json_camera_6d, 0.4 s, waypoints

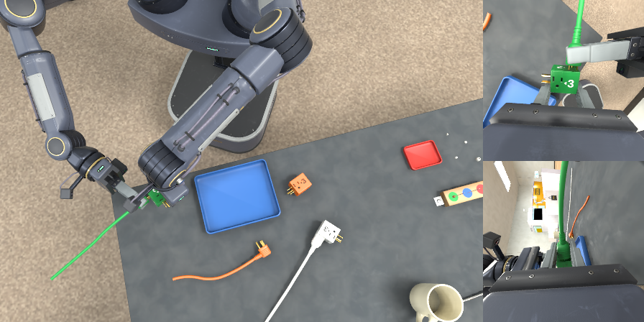R -238 97 830, 79 61 -1, -20 27 94, 24. L -185 67 852, -19 28 94, -67 -74 9, 44. Camera 936, -1 -29 -96
{"right": {"position": [-0.238, 0.097, 0.830], "rotation": [-0.574, 0.746, -0.338, -0.199, 0.273, 0.941], "gripper": 0.024}, "left": {"position": [-0.185, 0.067, 0.852], "rotation": [-0.722, 0.611, -0.325, -0.666, -0.741, 0.086], "gripper": 0.044}}

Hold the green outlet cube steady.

{"right": {"position": [-0.225, 0.087, 0.835], "rotation": [-0.550, 0.763, -0.339, -0.198, 0.275, 0.941], "gripper": 0.000}, "left": {"position": [-0.193, 0.074, 0.848], "rotation": [-0.710, 0.614, -0.346, -0.675, -0.733, 0.082], "gripper": 0.034}}
